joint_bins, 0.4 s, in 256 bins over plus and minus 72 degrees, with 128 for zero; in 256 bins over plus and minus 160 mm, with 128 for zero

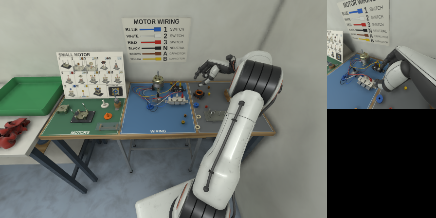R joints 49 40 74 37 81 -76, 652 -331 170, 13 64 -76, 99 -15 5, 30, tips 21 31 176, 21 102 178, 9 62 106, -14 57 94, -30 56 85. Torso joints 500. Base. Camera 16 127 717, 64 -24 -73, -35 -94 0

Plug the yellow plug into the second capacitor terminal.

132 120 141 128 128 122 55 128 128 128 128 128 128 128 128 128 128 128 128 128 128 128 128 128 128 128
